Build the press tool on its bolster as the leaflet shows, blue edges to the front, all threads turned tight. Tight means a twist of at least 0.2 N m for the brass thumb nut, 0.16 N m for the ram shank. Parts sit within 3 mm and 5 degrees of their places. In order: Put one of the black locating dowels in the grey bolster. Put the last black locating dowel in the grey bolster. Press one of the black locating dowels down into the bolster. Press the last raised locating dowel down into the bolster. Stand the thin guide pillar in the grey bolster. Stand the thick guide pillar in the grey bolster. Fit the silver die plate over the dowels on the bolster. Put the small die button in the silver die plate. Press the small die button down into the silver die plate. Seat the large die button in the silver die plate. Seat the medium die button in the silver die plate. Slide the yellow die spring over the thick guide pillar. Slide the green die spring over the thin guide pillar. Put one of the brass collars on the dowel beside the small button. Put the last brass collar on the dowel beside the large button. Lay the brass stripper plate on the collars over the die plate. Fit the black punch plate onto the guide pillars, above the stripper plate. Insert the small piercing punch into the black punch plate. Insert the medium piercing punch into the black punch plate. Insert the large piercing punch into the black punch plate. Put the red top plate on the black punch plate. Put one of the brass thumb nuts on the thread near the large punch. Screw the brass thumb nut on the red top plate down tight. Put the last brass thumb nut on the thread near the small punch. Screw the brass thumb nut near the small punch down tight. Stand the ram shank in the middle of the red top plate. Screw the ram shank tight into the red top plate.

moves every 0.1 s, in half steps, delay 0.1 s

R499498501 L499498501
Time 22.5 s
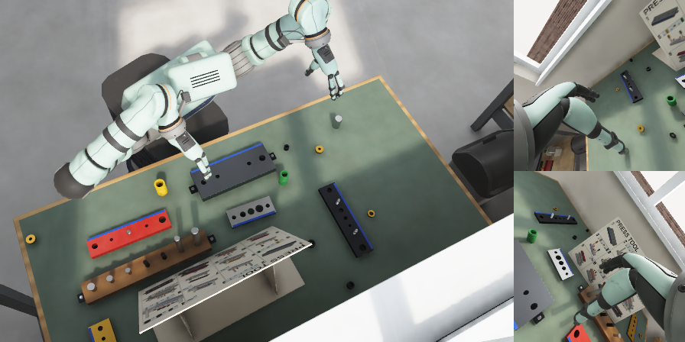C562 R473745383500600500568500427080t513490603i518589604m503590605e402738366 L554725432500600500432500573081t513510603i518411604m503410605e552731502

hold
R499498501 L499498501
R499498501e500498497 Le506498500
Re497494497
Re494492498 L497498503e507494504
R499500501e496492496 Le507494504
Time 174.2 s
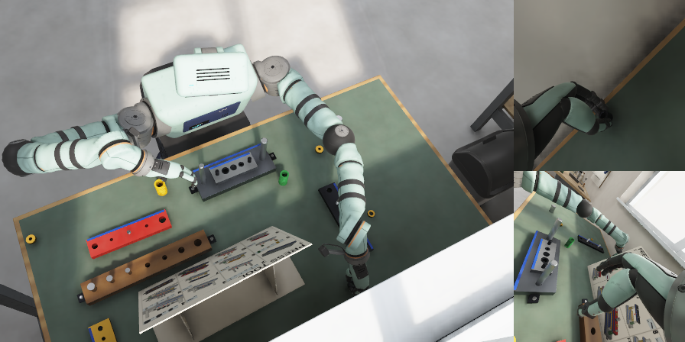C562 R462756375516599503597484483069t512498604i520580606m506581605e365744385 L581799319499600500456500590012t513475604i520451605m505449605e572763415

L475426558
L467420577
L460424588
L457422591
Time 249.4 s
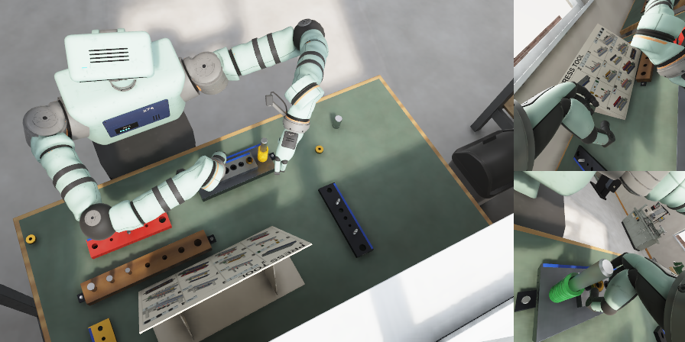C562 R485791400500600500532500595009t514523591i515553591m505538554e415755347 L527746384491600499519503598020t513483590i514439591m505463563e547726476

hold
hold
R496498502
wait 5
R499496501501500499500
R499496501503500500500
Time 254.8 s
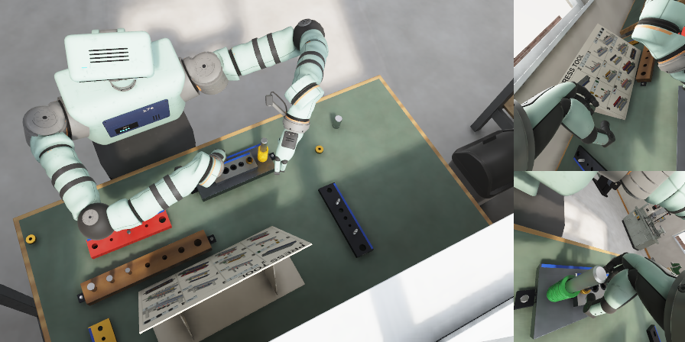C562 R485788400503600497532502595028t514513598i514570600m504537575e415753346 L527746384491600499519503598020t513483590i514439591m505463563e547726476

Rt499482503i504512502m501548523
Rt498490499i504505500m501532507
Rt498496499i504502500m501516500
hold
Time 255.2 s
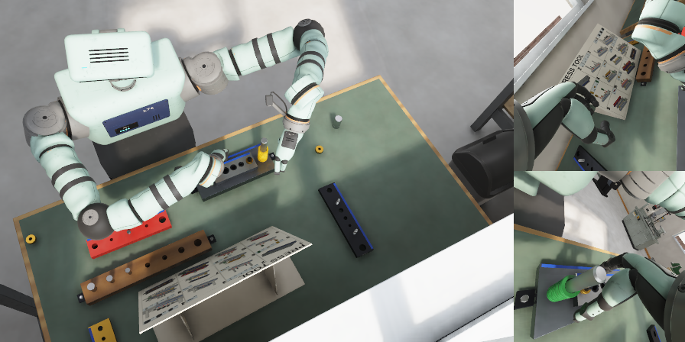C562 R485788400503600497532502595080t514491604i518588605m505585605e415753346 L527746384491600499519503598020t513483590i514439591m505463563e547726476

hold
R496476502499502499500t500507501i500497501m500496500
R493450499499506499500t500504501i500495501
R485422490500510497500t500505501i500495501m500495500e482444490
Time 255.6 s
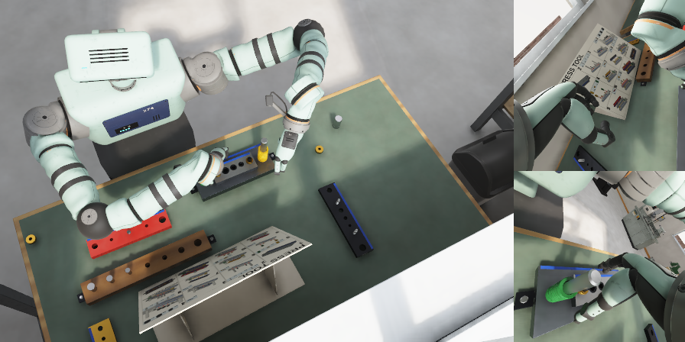C562 R485787400503600496533502594080t513491604i520587605m505589605e415752346 L527746384491600499519502598020t513483590i514439591m505463563e547726476

R475402478498514496500i500498500m500496500
R456408459498514496500t500502500i500501499
R439428439500514497500i500503498
R426458421500516497500i500503498
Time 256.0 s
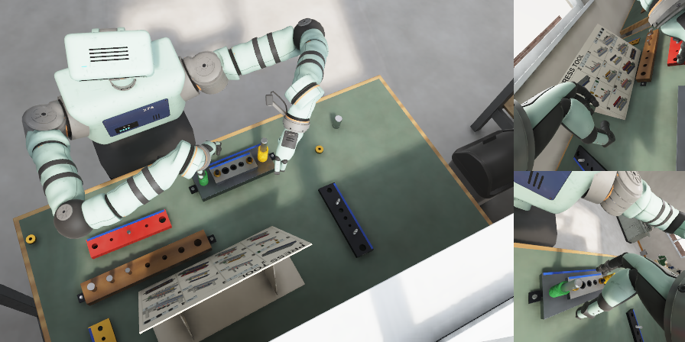C562 R480768395506600495542502591072t513496605i520579607m505583605e407739342 L527746384491600499519503598020t513483590i514439591m505463563e547726476

R418486414498516496500i500503498
R417506413498516496500t500503500i500507498m500499500
R418516412499516499500t500507501i500505499m500497500
R421520409499516499500t500499500i501503498m500500499
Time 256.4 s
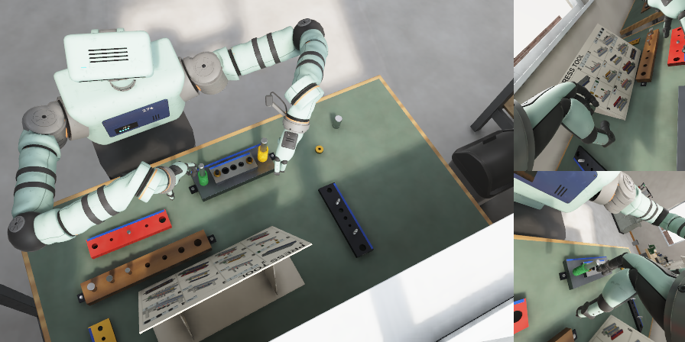C562 R461764373509599493554501584071t513498604i519581607m505582605e383739334 L526746384491600499519503598020t513483590i514439591m505463563e547726476

R423520406497516497500m500501500
R427522404497516497500i500500499
R433522401499516499500
R437520396499516499500
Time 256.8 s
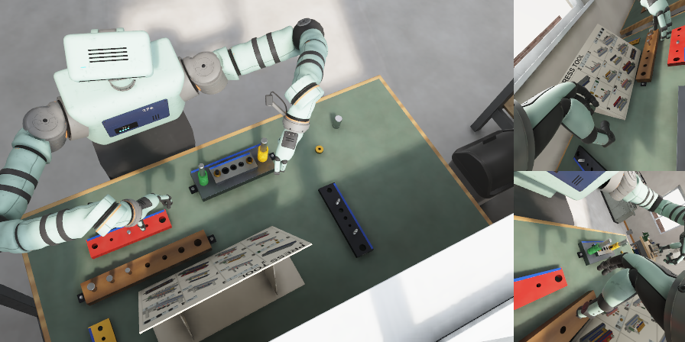C562 R445769352511599490564500577073t513497605i520582605m505582605e360744334 L526746384491600499519503598020t513483590i514439591m505463563e547726476

R441520395497516497500
R445522393494516498500
R451522390496516499500
R456520389497516497500
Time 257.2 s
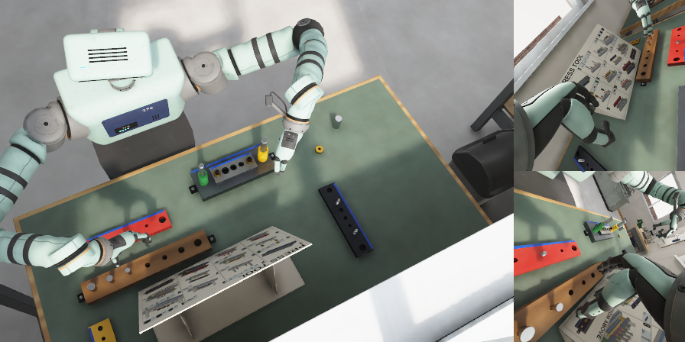C562 R433773328512598487573500568073t513496604i520582605m505582605e346748337 L526746384491600499519503598020t513483590i514439591m505463563e547726476

R462522386496516499500
R466522385496516499500
R467522386494518498500
R468522389494518498500
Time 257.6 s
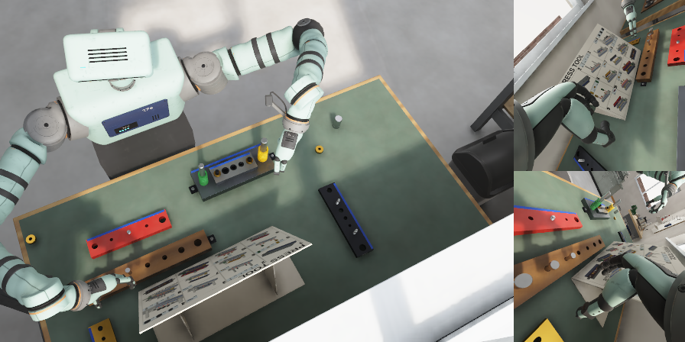C562 R425778303512598485581499559073t513496604i520582605m505582605e346750337 L526746384491600499519503598020t513483590i514439591m505463563e547726476

R469524393494516498500
R475534414496514499500
R482546436494512500500
R488558460494510500500e520522496
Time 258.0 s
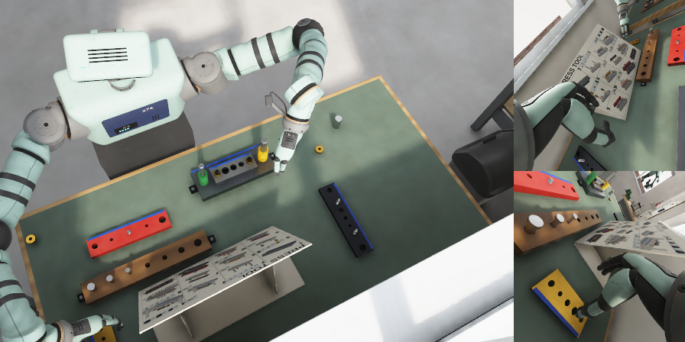C562 R419785281512597481587499549073t513496604i520582605m505582605e354753335 L526746384491600499519502598020t513483590i514439591m505463563e547726476

R493564481497510500500e507526501
R497552492497506500500
R497532500
R499514504
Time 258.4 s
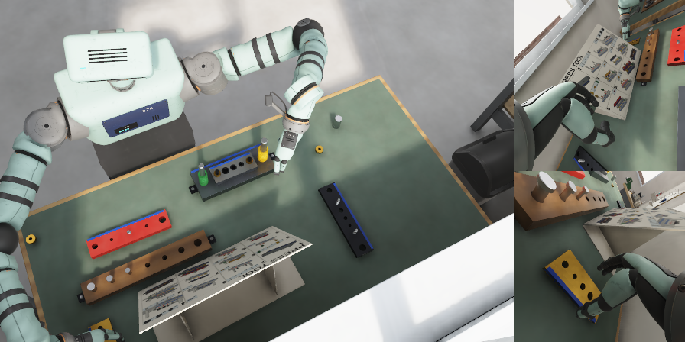C562 R418796277511597479589500545073t513496604i520582605m505582605e356758335 L526746384491600499519503598020t513483590i514439591m505463563e547726476

hold
R499498501
R499498501
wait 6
R500496503
hold
hold
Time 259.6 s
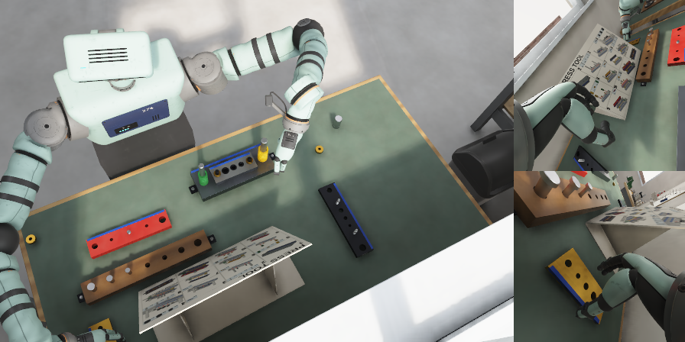C562 R418798277511597478589500545073t513496604i520582605m505582605e356759335 L526746384491600499519502598020t513483590i514439591m505463563e547726476

R499498504
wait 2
R500508503
R500518503
R499520504500502500500
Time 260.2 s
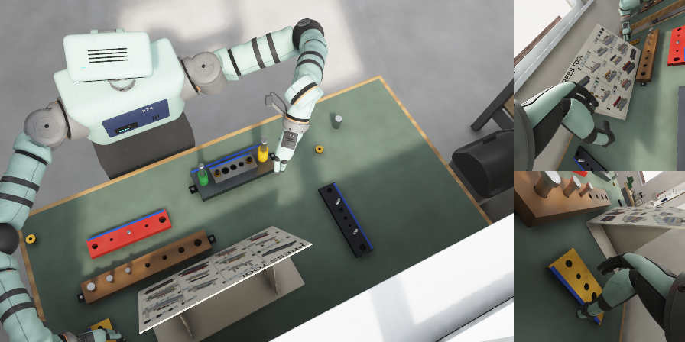C562 R419799277511597478589500545073t513496604i520582605m505582605e355760335 L526746384491600499519502598020t513483590i514439591m505463563e547726476

R499518504
hold
hold
hold
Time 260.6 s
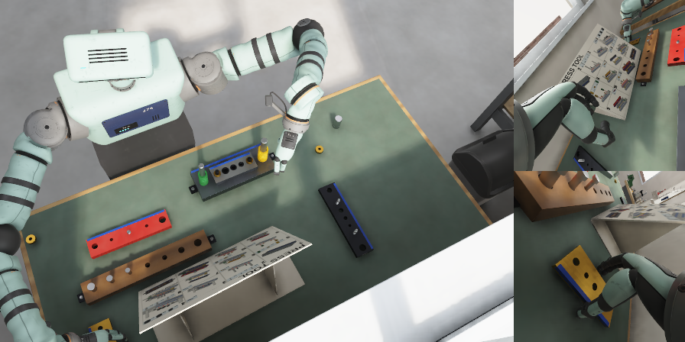C562 R419803277511597478590500544073t513496604i520582605m505582605e355762335 L526746384491600499519502598020t513483590i514439591m505463563e547726476

Rt500505500i500495500m500495500
hold
Rt500505500i500495500m500495500
Rt500505500i501495500m500495500
Rt500505500i501495500m500495500
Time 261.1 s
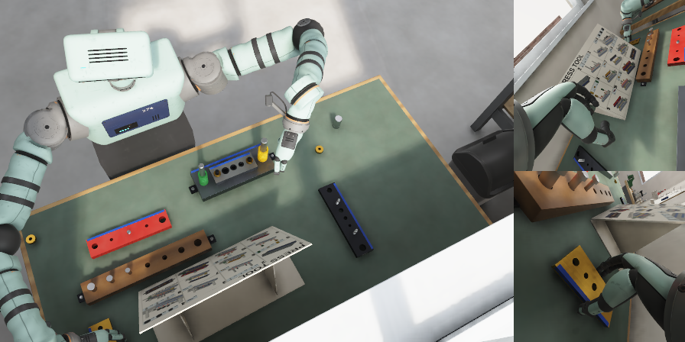C562 R419803277511597478590500544064t513501605i519578605m505578605e355762335 L526746384491600499519502598020t513483590i514439591m505463563e547726476

Rt500505500i500495500m500495500
Rt500504500i500494500m500495500
R499500501t500499500i500494500m500495500
Ri500494500m500498500
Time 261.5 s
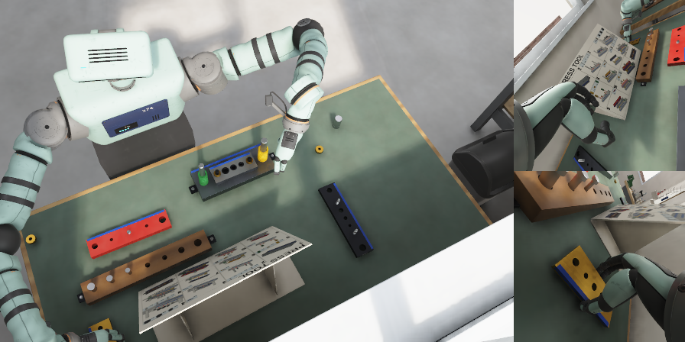C562 R419803277511597478590500544055t513505605i520573605m505572605e355762335 L526746384491600499519502598020t513483590i514439591m505463563e547726476

Ri500494500m500501500
Rm500501500
Ri500498500
Rt500512500i500495500m500494499
Rt501523498i499489499m500488498
Rt502532494i499484498m500485496
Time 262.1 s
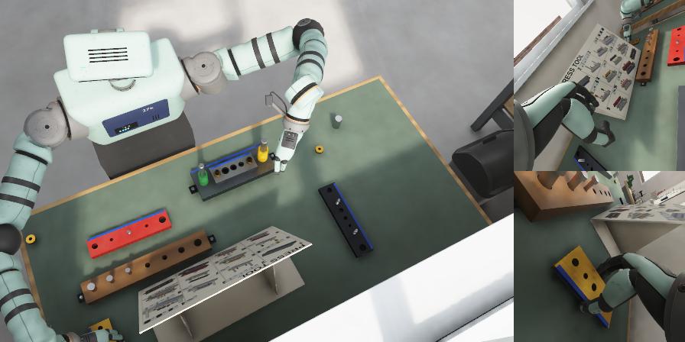C562 R419803277511597478590499544053t513505605i520571605m505571605e355762335 L526746384491600499519503598020t513483590i514439591m505463563e547726476

Rt502530495i499484498
Rt502531494i499482498m499484496
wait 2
R497480503
R496458507
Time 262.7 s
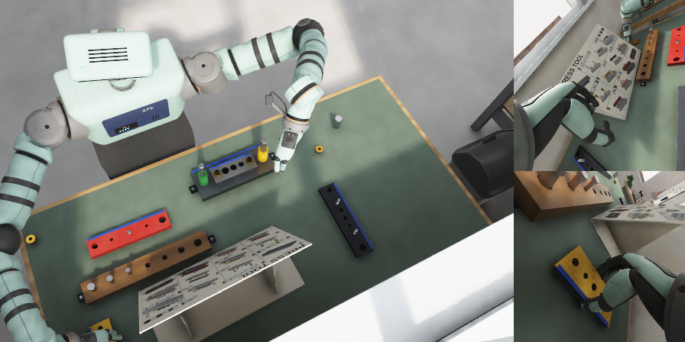C562 R419803277511597478590500544049t513507605i520569605m505569605e355762335 L526746384491600499519502598020t513483590i514439591m505463563e547726476

R489426522
R480400541
R474384557
R471388563e451448516
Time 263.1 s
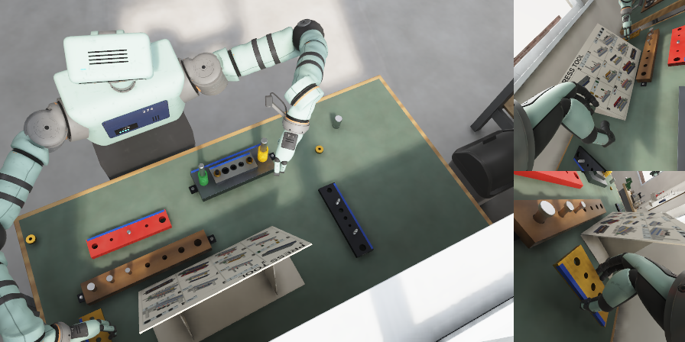C562 R416787283511597478590500544048t513507605i520569606m505567605e349756336 L526746384491600499519502598020t513483590i514439591m505463563e547726476

R474404557e457450518
R479422545e471460515
R486444531i498482497m500487497e484474510
R491462519
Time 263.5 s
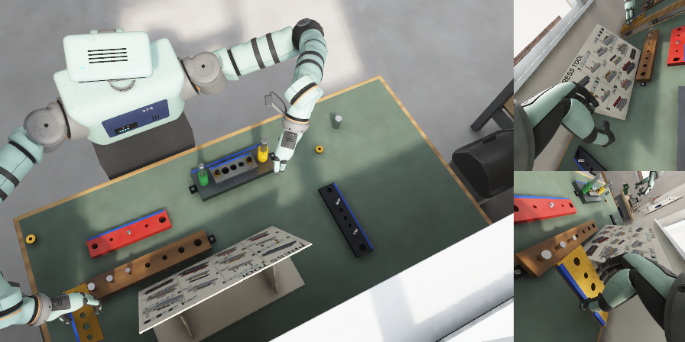C562 R411768294511597478590500544048t513507605i520569606m505567605e338746341 L526746384491600499519502598020t513483590i514439591m505463563e547726476

R495478512
hold
hold
hold
hold
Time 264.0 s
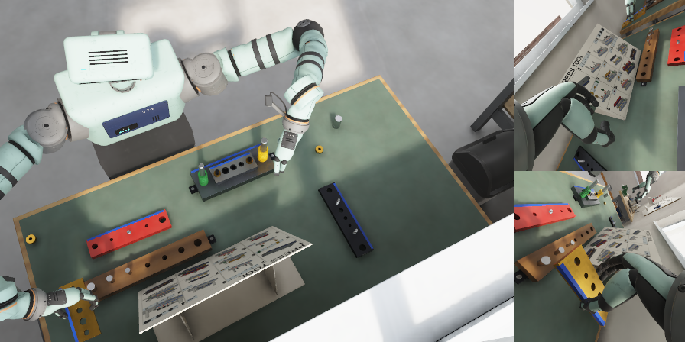C562 R410766295511597478590500544048t513507605i520569606m505567605e336743342 L526746384491600499519502598020t513483590i514439591m505463563e547726476

B496505500
B489515500
B482525500
B476533500
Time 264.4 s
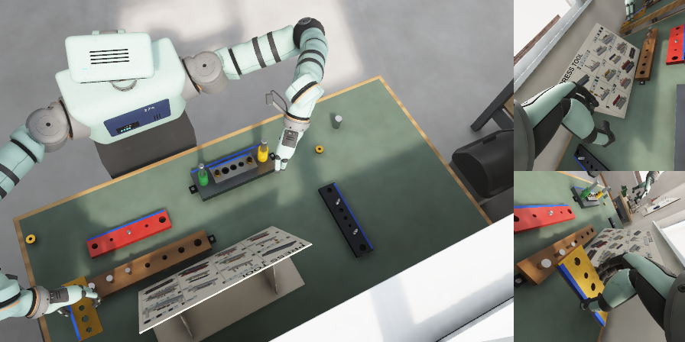C562 R411767298511597479590499544048t513507605i520569606m505567605e338743345 L528746387492600500520502598020t513483590i514439591m505463563e548726479

B470540500
B466546500
B464549500
B464550500
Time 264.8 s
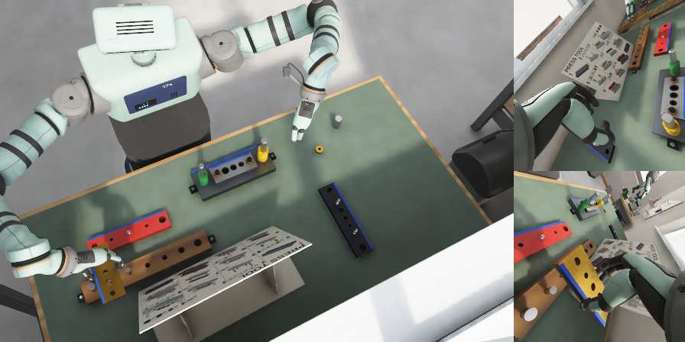C562 R423766321511597478590500544048t513507605i520569606m505567605e348743364 L539746409491600499519502598020t513483590i514439591m505463563e558726499

B465548500
B467545500
B471539501
B476532501
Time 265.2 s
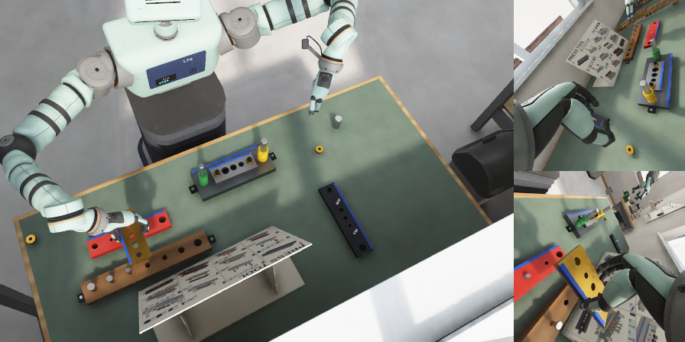C562 R435765344511597478590500544048t513507605i520569606m505567605e360743387 L552746433491600499519503598020t513483590i514439591m505463563e571726521

B483523500
B490513500
hold
hold
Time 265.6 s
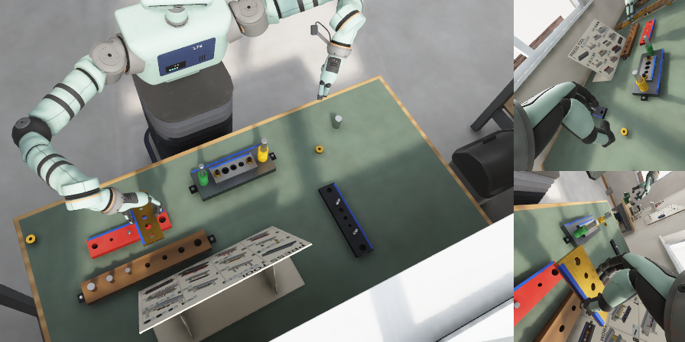C562 R441765354511597478590500544048t513507605i520570606m505567605e367743399 L557746443491600499519503598020t513483590i514439591m505463563e577727533

hold
hold
hold
hold
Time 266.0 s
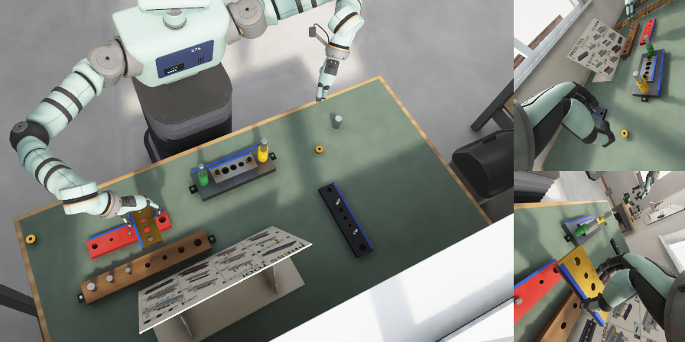C562 R440766352511597478590500544048t513507605i520569606m505567605e367743399 L556746441491600499519502598020t513483590i514439591m505463563e577726534

hold
Rt500531494
hold
hold
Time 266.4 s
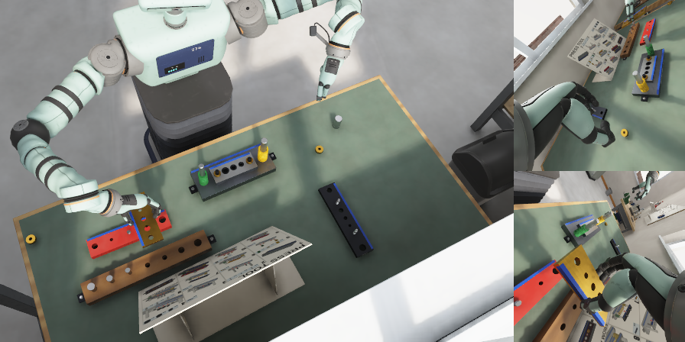C562 R440766353511597478590500544048t513507605i520569606m505567605e367743399 L557746442491600499519502598020t513483590i514439591m505463563e577726534

R513486519500508500500
R531480535500520500500
R554474553500534500500
R574468570500544500500
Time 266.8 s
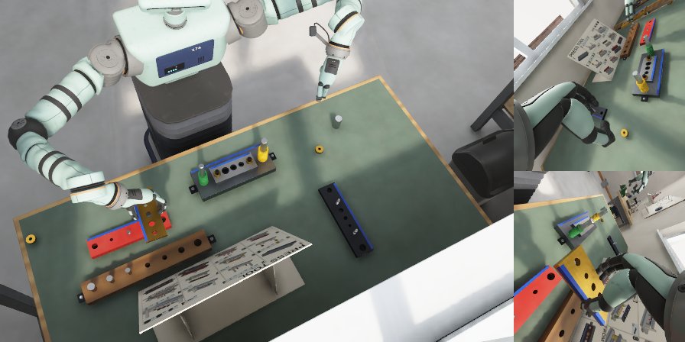C562 R443765356509597478593500537048t512507605i520569606m505568605e366742400 L556746442491600499519502598020t513483590i514439591m505463563e577726534

R582464580500550500500
R585462583499554499500
R586462584499554499500t502530494m500487497
R587464582500552497500
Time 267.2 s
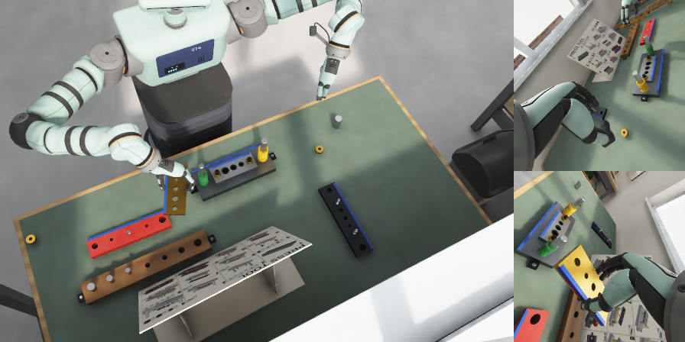C562 R463758374498597475600501495048t512507605i520569606m505568605e370735399 L557746442491600499519502598020t513483590i514439591m505463563e577726534

R587472582501552499500
R584480580501552499500
R575492572500548497500
R561504561500540497500
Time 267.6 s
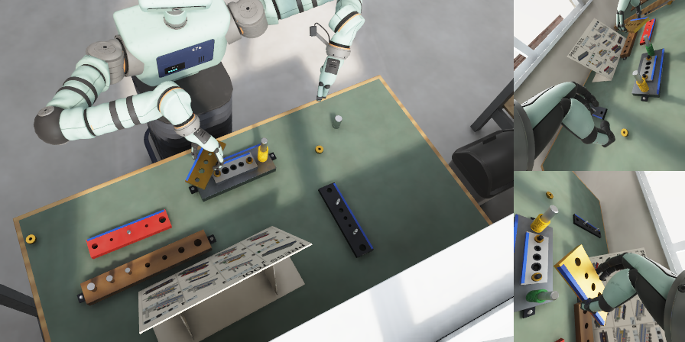C562 R482754391489597478590500457048t512507605i520569606m505567605e390723396 L557746442491600499519502598020t513483590i514439591m505463563e577726533

R544514547500532497500t503530494
R532520533501526499500
R524526527501522499500
R521530524500522500500
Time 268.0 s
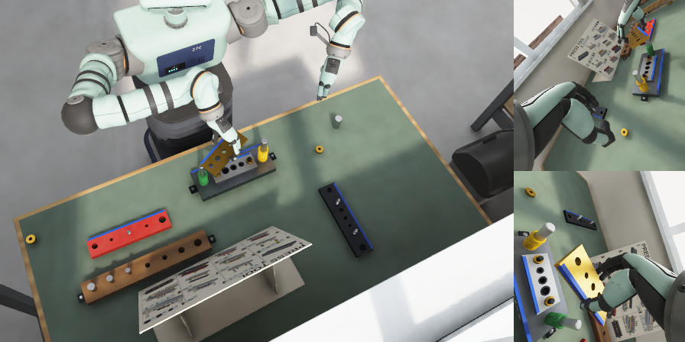C562 R492759401484597481577500436048t513507605i520570606m505567605e408715398 L557746442491600499519502598020t513483590i514439591m505463563e577726534

R518534522500522500500
R514538518500522497500
R509540514499522499500
R508540509500522500500
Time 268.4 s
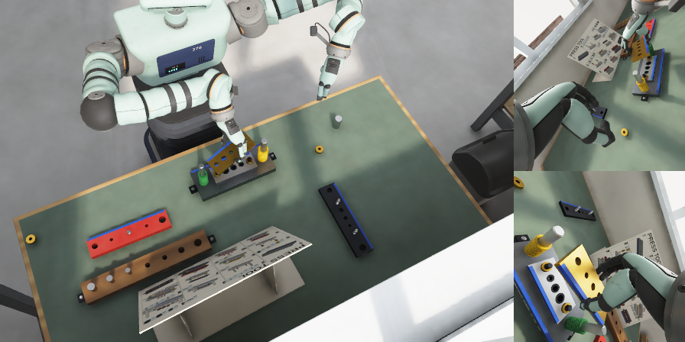C562 R496769405482597484565499424048t513507605i520569606m505567605e419714400 L557746442491600499519502598020t513483590i514439591m505463563e577726534

R506542508501524499500
R502542507501522499500
R500540506500520500500
R500536503500520500500
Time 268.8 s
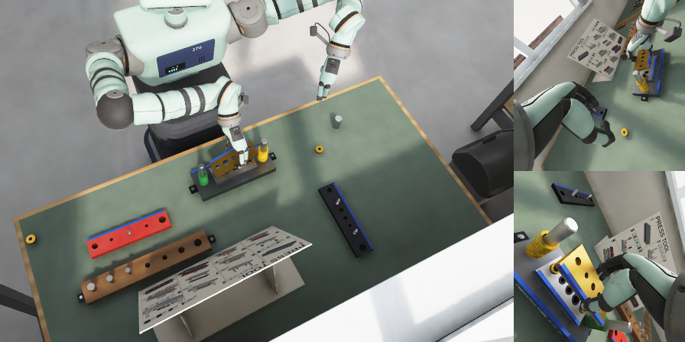C562 R497780406479597488551500414048t513507605i520570606m505567606e427715403 L557746442491600499519502598020t513483590i514439591m505463563e577726534

R499528501500512500500
R496518502
R496506502
hold
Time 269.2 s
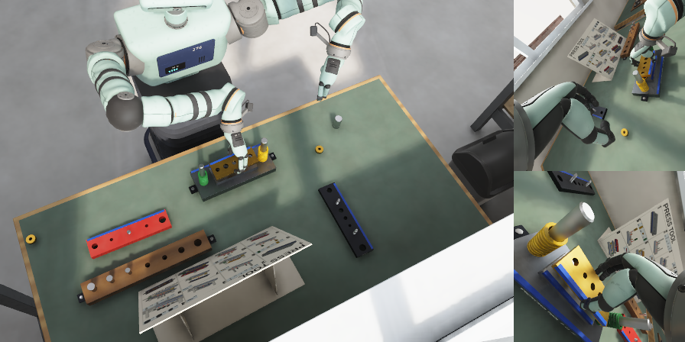C562 R497787406478597489544500410036t513514604i520563605m505563605e432718403 L557746442491600499519502598020t513483590i514439591m505463563e577726534

R497502500t503523492i499487497m500487496
R499502501i499489498m500488497
Rt498487506i502506503m500503504
Rt498487507i502503503m500503505
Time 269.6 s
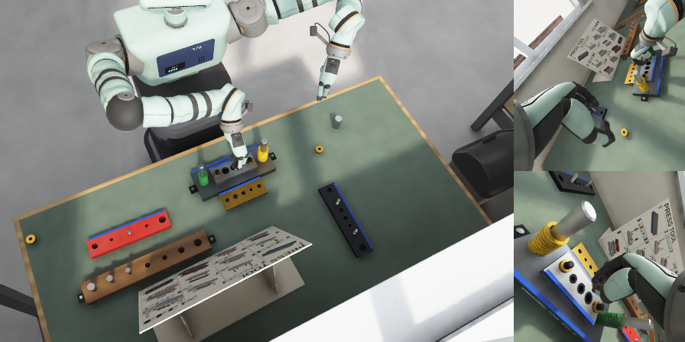C562 R498787406478597489544500410000t515540598i518548603m505547601e432718403 L557746442491600499519502598020t513483590i514439591m505463563e577726533

Rt498491505i501501502m500501503
Rt499500502i500497501m500496501 L496496502
Rt500504501i500495500m500495500
Rt500505500i500494500m500495500
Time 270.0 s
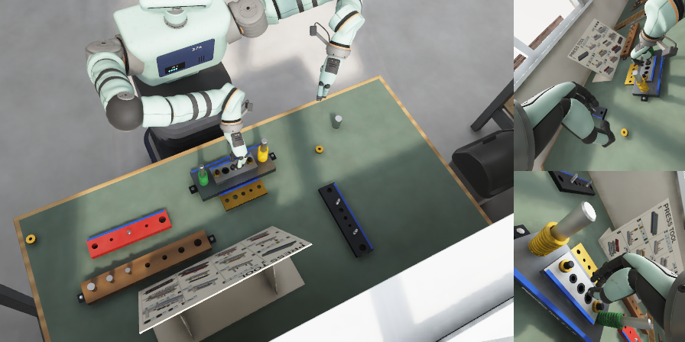C562 R497787406478597489544500410007t513530605i520550606m505549605e432718403 L557746442491600499519503598020t513483590i514439591m505463563e577726533

Rt500506500i500494500m500495500
Ri500495500
Rt501513495i499493497m500494497
Rt503524489i497488495m499489494
